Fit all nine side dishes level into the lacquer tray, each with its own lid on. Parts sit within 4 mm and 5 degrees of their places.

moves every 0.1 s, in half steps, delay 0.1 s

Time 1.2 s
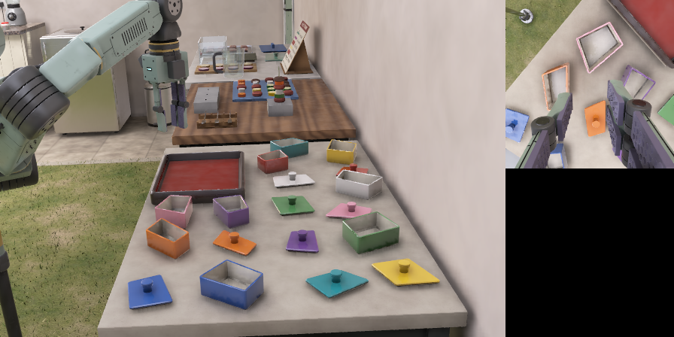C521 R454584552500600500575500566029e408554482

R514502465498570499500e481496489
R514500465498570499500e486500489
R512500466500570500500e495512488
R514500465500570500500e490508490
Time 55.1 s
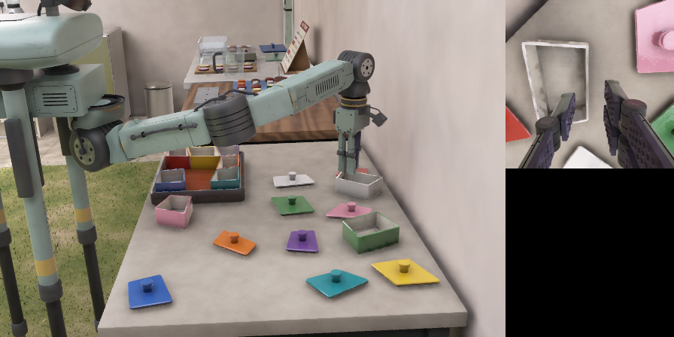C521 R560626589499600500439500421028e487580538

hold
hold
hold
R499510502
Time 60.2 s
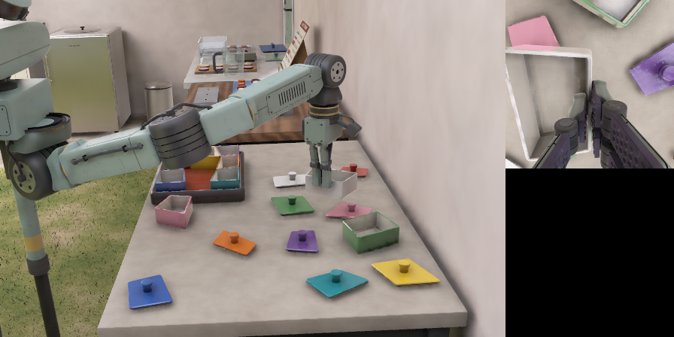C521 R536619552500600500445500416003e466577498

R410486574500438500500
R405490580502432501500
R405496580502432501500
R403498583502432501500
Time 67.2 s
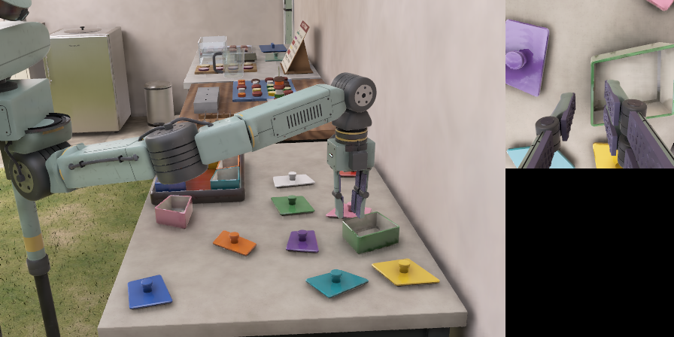C521 R548626524499600500597501525028e465582493

hold
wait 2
R499512502
R502524501500498500500
R502538501
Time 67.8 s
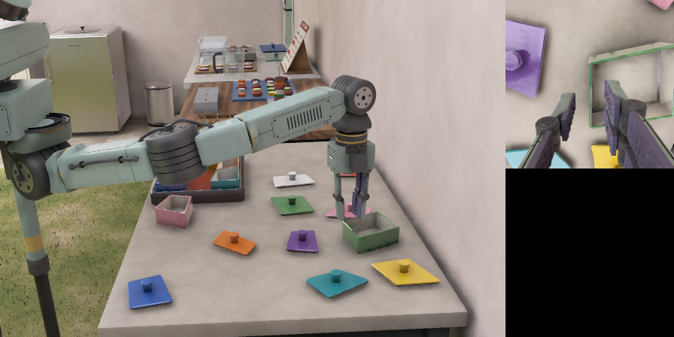C521 R548628525500600500597500525028e465583493

R500542500501500498488
R498536499
R501526498500500500474
R502516501
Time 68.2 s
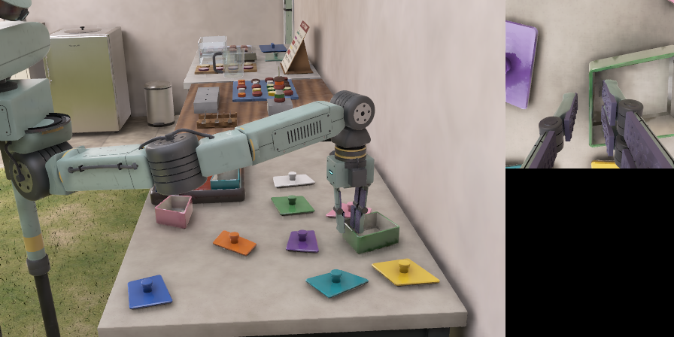C521 R548636525500600500597500525020e465587491

hold
hold
R499488502
R496472502
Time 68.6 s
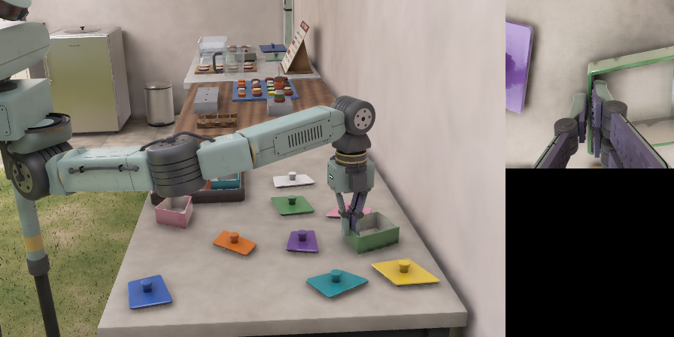C521 R548638525500600500597500525004e465588491

R491446508500498500500
R483426517501494498500
R465422536501486498500
R445428553500480500500
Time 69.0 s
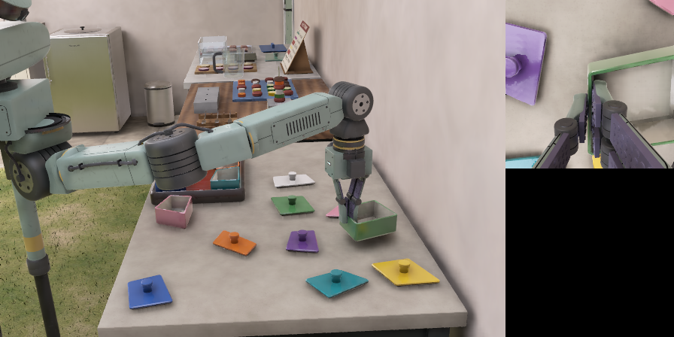C521 R546628526500600500596500527004e465583492

R426446571500474500500
R415464580500472500500
R411480585500470500500
R410490587500470503500
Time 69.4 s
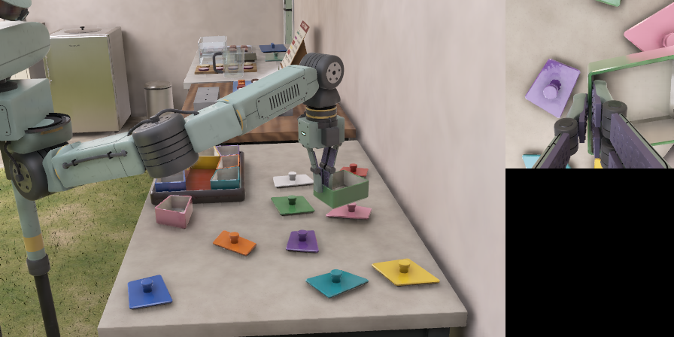C521 R533617540501600500590499543004e461577489

R410496587500470503500
R409498588502470501500
R408500590502468501500
R409500588502468501500
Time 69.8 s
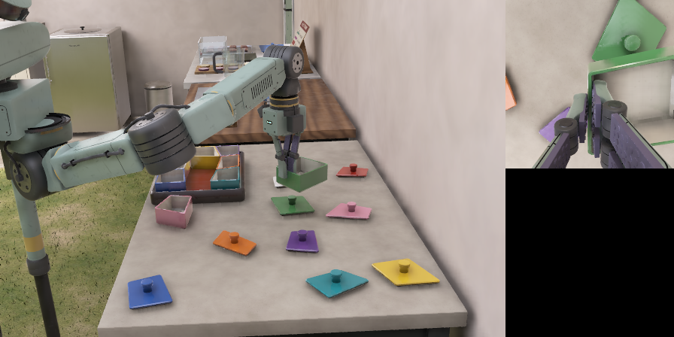C521 R514616558501600499579500562004e460575489

R408500590502468501500
R412498588502470501500
R412498588502470501500
R410500589502470501500
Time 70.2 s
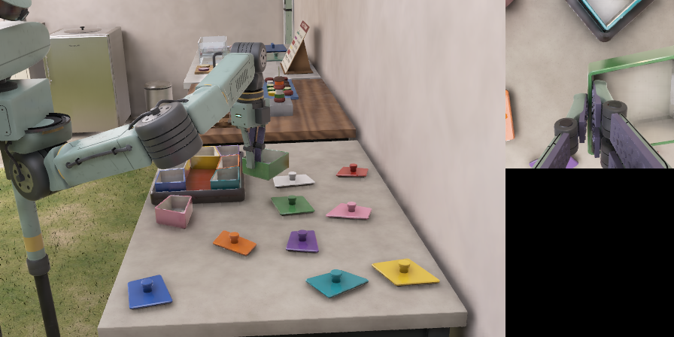C521 R496616576500600499563500578004e463574494

R408500590502468501500
R409500588503468500500
R411502585503470500500
R414506582500472500500
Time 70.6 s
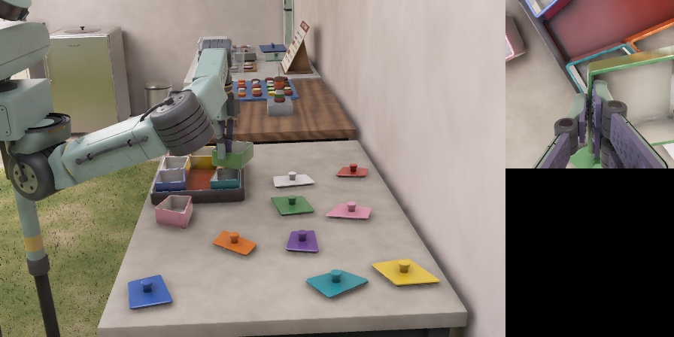C521 R477616594500600500544500590004e468572506

R430510569500476500500
R443512556502480501500
R466516534502488501500
R484520516
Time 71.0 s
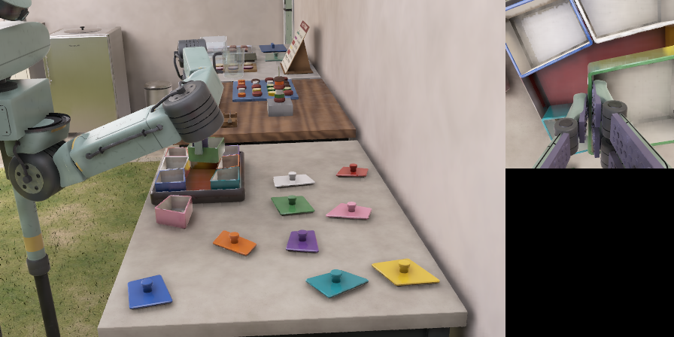C521 R462618609500600499527501596004e471571521

R496514505
hold
R500498500
hold
R500500500
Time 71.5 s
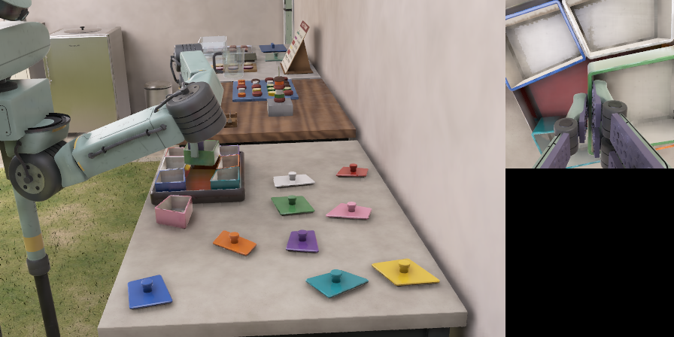C521 R460621611500600499525501597004e472572523

R500508500503498500500
R500516500
R500524500
R502530501
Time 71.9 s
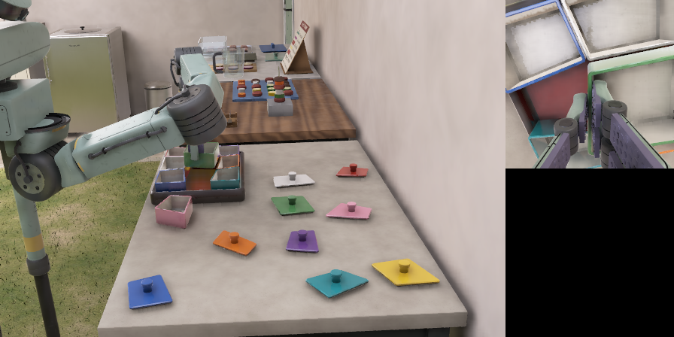C521 R460623611500600500524500597004e472573522

R502538501
R500542500
R498536499
R498524499
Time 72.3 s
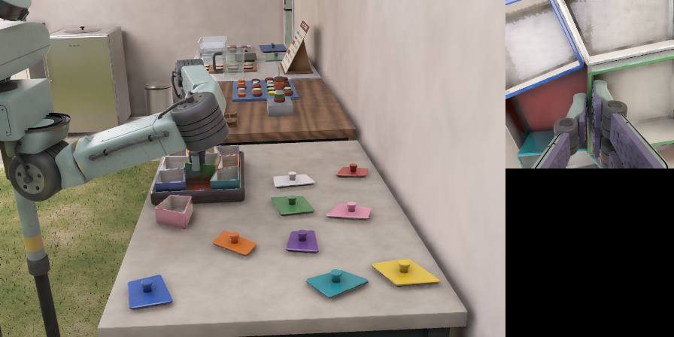C521 R460631611500600500524500597004e473576522

R500510500
R500504500500500500514
hold
hold
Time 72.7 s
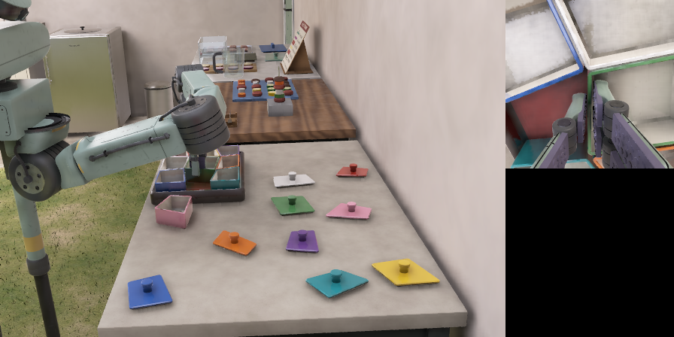C521 R460634611500600500524500597009e474578522

hold
hold
hold
R500488500
R500474500
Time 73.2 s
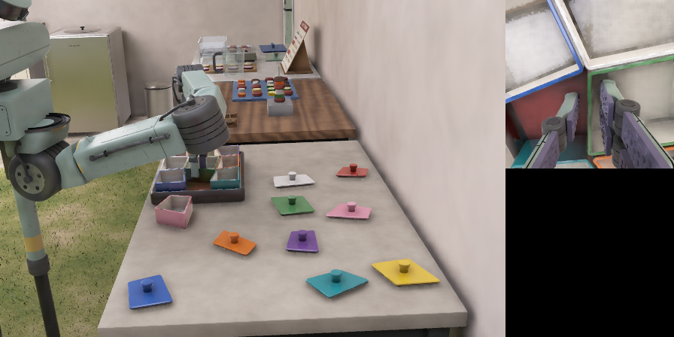C521 R460634611500600500524500597020e474578522

R501462496
R499458489500500500508
R494462466
R490470443500498500500
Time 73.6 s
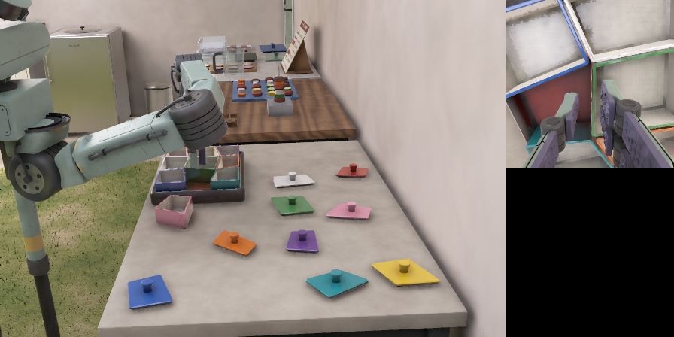C521 R459626610500600500524500597024e473575521

R485482418500496500500
R482490399499494502500
R483500395499494502500
R483504398499494502500
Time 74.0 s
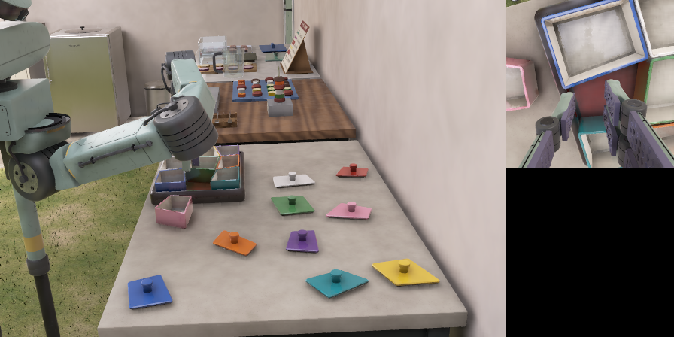C521 R456622592500600501522499598028e468575506

R483510413
R487516434497498500500
R494522464497498500500
R498524483
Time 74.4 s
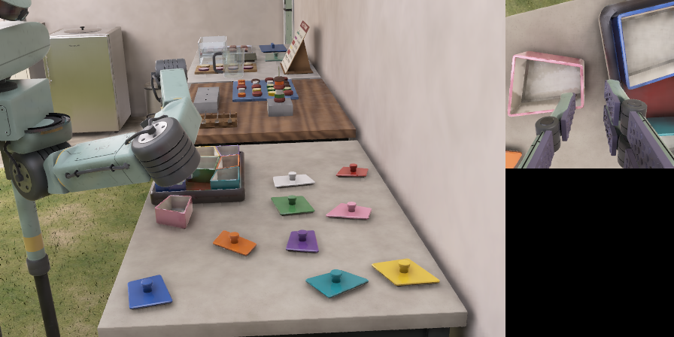C521 R453625576500600500519500598028e461580488

R499516494
hold
hold
hold
R502510501
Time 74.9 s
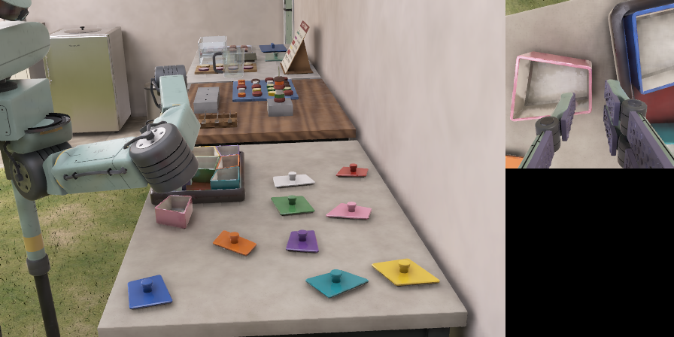C521 R453627574500600500519500598028e461582486

R502524501
R500536500
R500542500500500500488
R500538500
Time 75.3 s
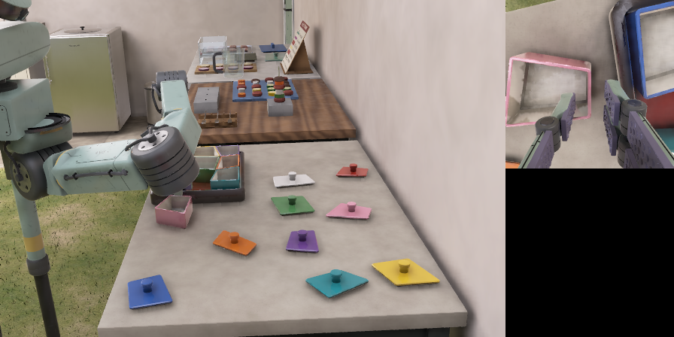C521 R453631575500600500519500598028e461584486

R500528500500500500473
R500514500
R500506500
hold
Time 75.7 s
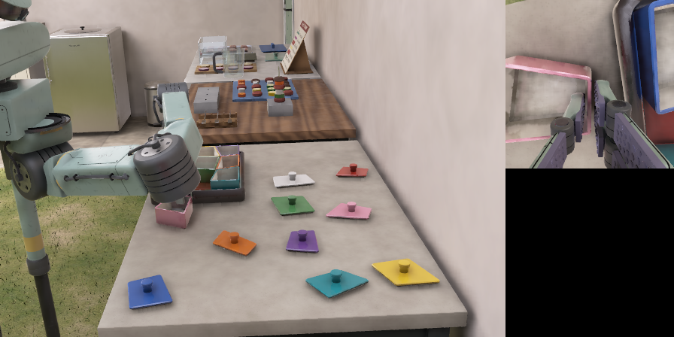C521 R453637575500600499519501598004e461587485

hold
R500488500
R500472500501502498500
R502450501501512498500
